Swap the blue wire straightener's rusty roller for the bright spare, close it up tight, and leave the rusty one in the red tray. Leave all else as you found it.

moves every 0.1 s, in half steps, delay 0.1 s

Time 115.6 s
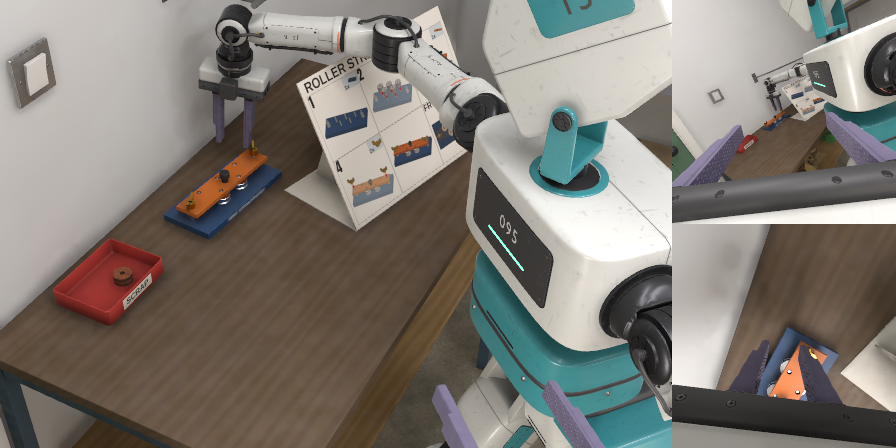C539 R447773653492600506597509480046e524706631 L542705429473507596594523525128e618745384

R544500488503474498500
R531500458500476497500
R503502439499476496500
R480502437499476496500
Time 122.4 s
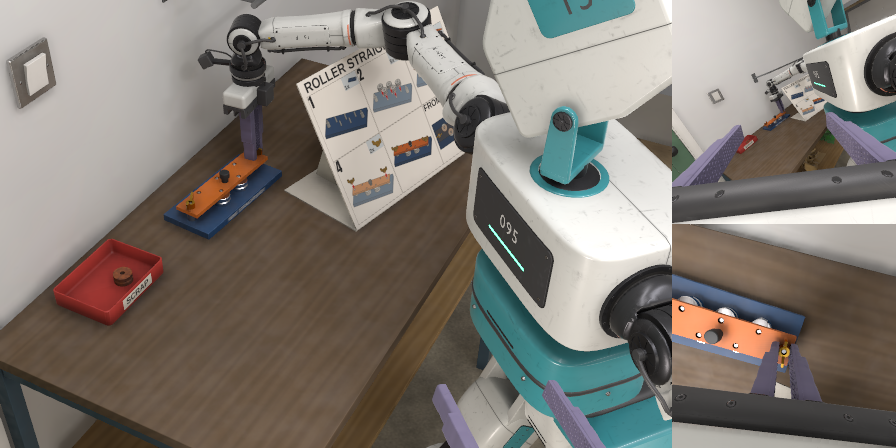C539 R456777647500600500548499588016e529700633 L542705430473507596594523525128e618745384

R500500500500572500500
R500500500500568500500
R500500500500566500500
R500500500501566502500
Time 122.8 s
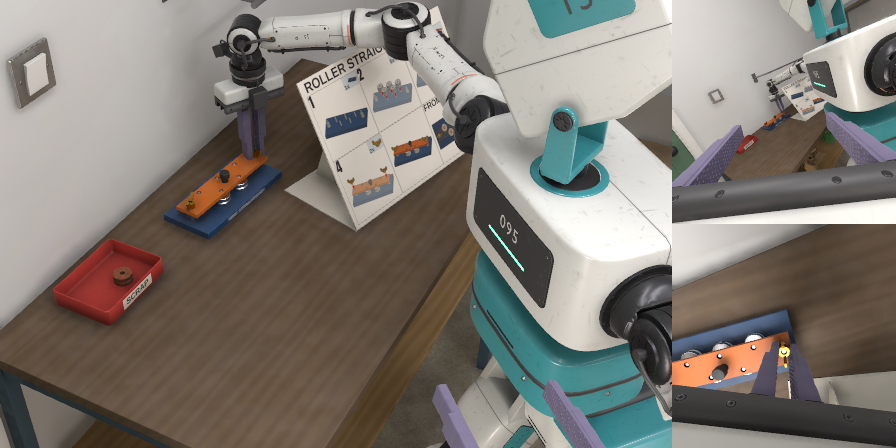C539 R456777647500600500586500550016e529700633 L542705430473507596594523525128e618745384

R500500500501566502500
R500500500500566500500
R500500500499568498500
R500500500500570500500
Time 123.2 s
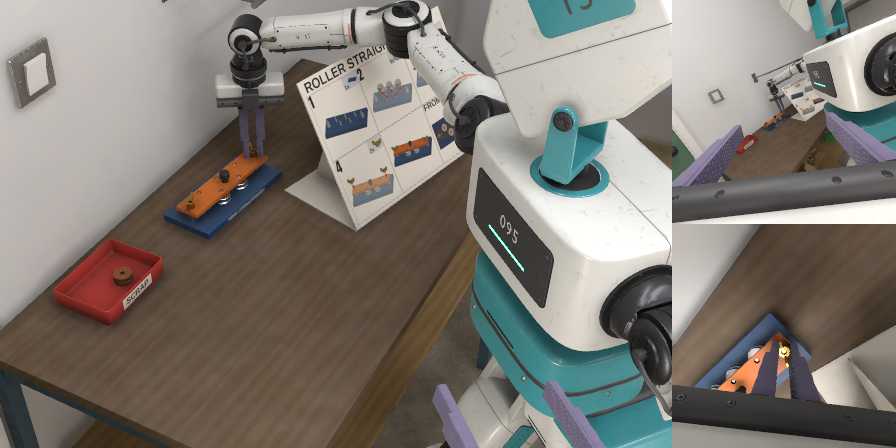C539 R456777647500600500600500504015e529699633 L542705430473507596594523525128e618745384

R500500500500556500500
hold
R500500500500512500500
hold
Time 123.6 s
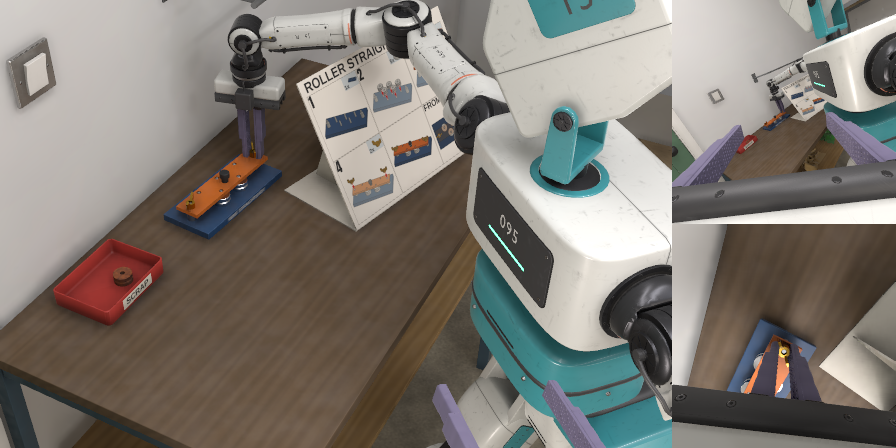C539 R456777647500600500597500476016e529699633 L542705430473507596594523525128e618745384

hold
R500500500500506500516
R500498500
hold
hold
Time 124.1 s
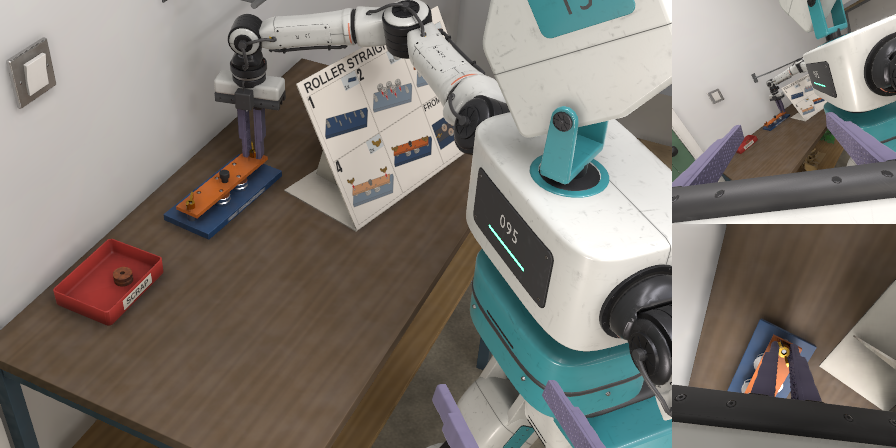C539 R456777647500600500597500475019e529699633 L542705430473507596594523525128e618745384

hold
hold
R500496500504500502500
R500488500509500508500e522472505
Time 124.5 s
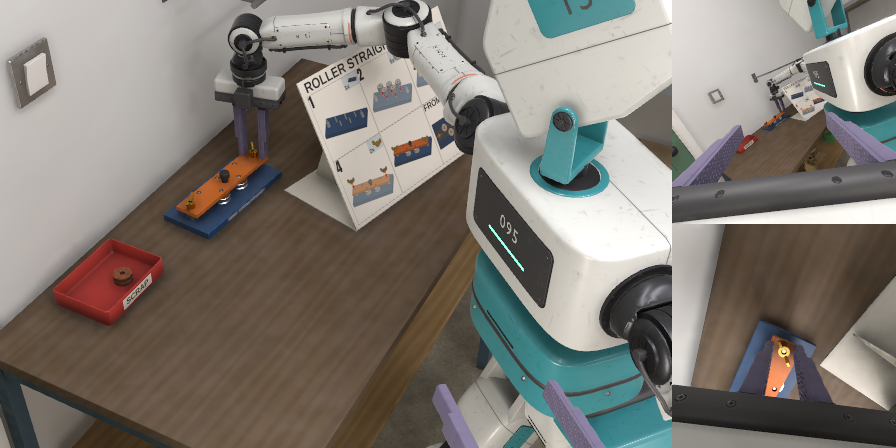C539 R456777647499600500596501473032e529699633 L542705430473507596594523525128e618745384

R500476500514500517500e539448507
R500468500519500524500
R502466499523500525500
R496466495524500527500
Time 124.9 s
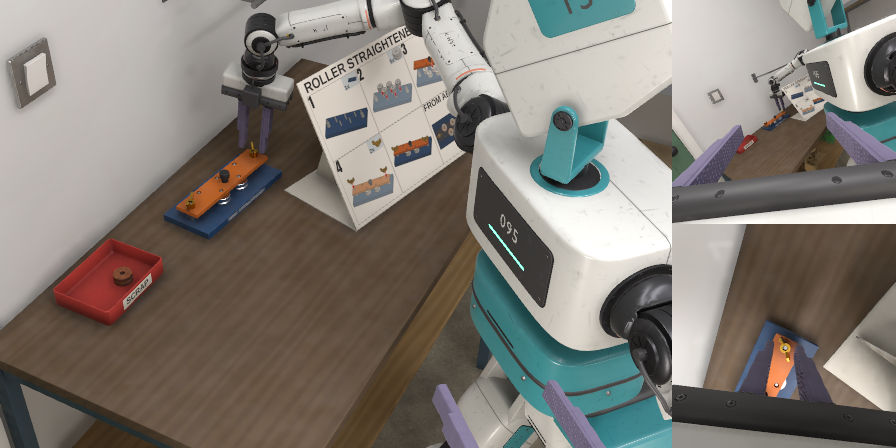C539 R456772647486598513595517475032e537689634 L542705430473507596594523525128e618745384

R483470475521492517500
R464480445517478499500
R459486425519466482500
R475488423524456473500
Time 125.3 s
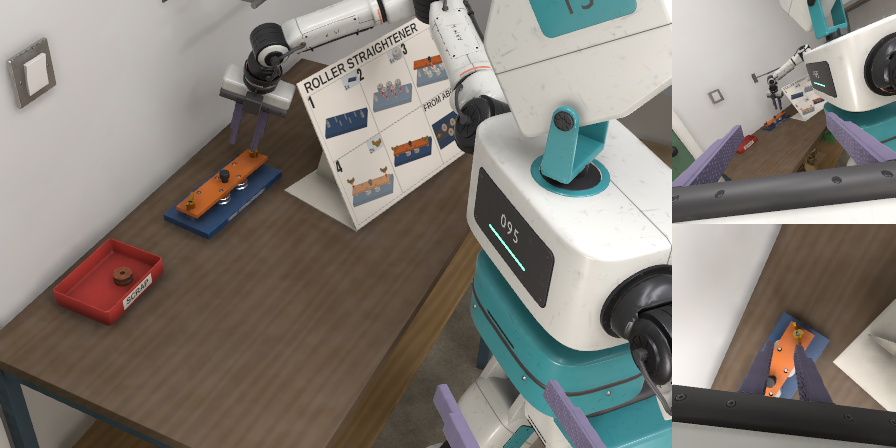C539 R451766639477594526596527489032e540683633 L542705430473507596594523525128e618745384

R507486428526456475505
R540488428522464480500
R562490433516472485527
R572492446513478487500
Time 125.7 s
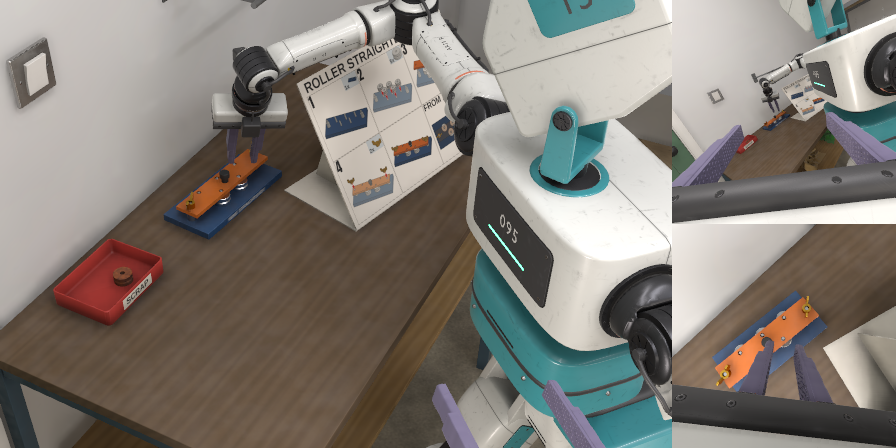C539 R454763622484592536597509521035e531692633 L542705430473507596594523525128e618745384

R566494461508484488524
R552496472505488491500
R533500484
R515500493500498497500
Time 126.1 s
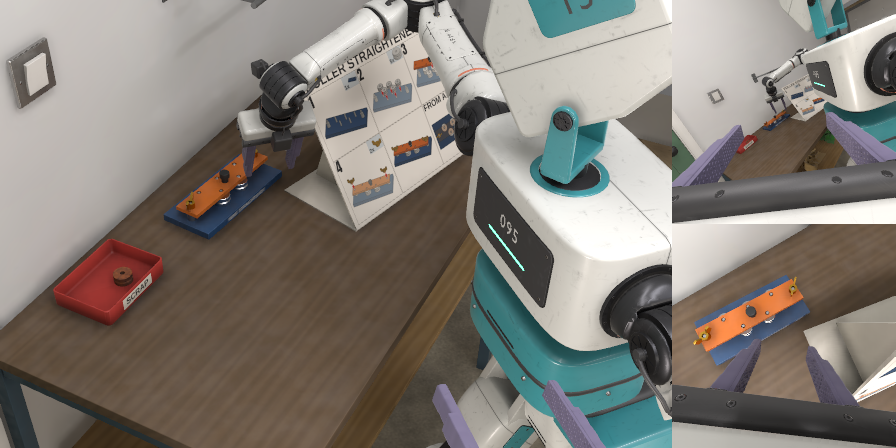C539 R467762614485590541594501533070e534686633 L542705430473507596594523525128e618745384

hold
hold
hold
hold
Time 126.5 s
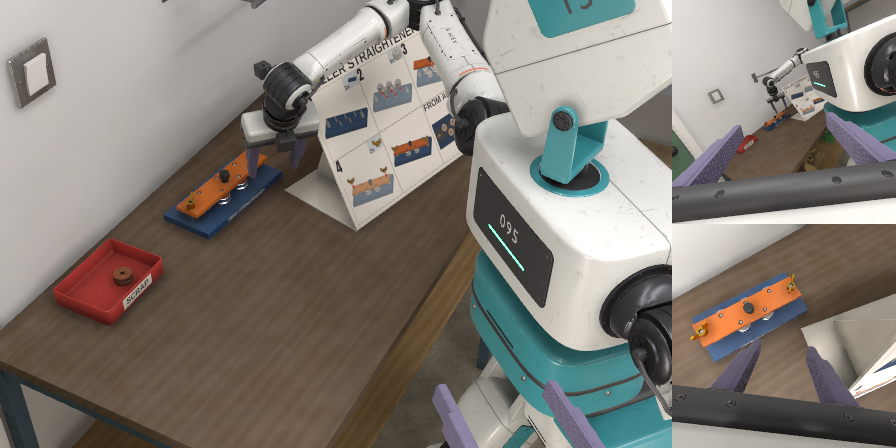C539 R468762614486590541594500533070e535685632 L542705430473507596594523525128e618745384

hold
hold
hold
hold
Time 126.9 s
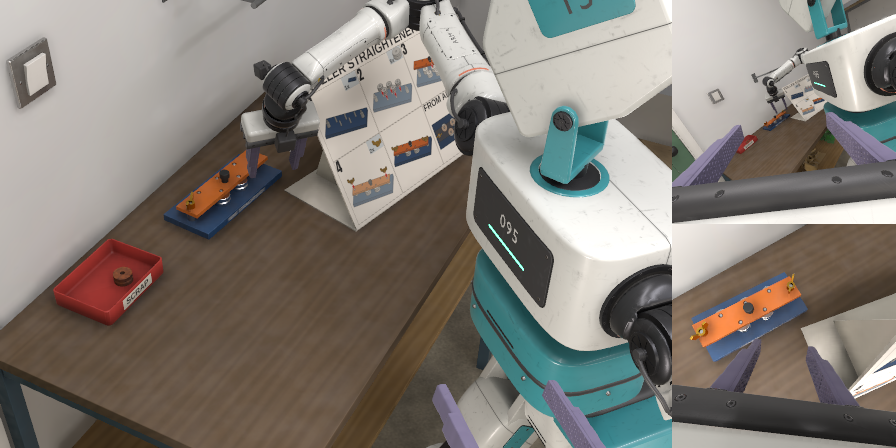C539 R468762614486590541594500533070e535685632 L542705430473507596594523525128e618745384

hold
hold
hold
hold
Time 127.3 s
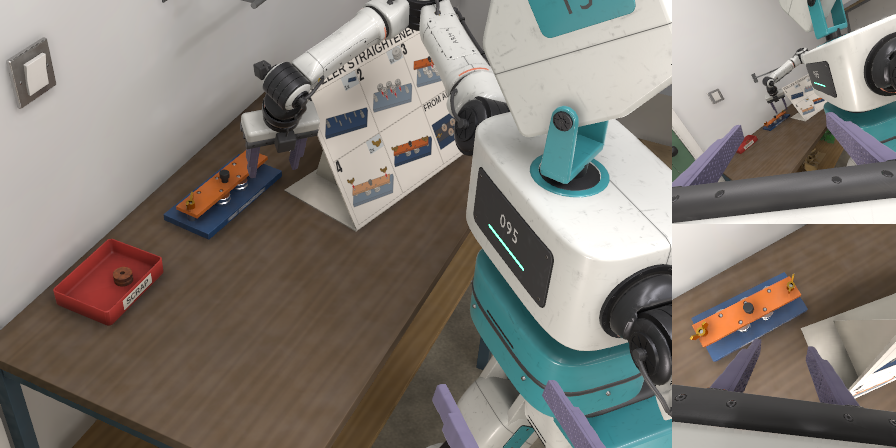C539 R468762614486590541594500533070e535685632 L542705430473507596594523525128e618745384

done
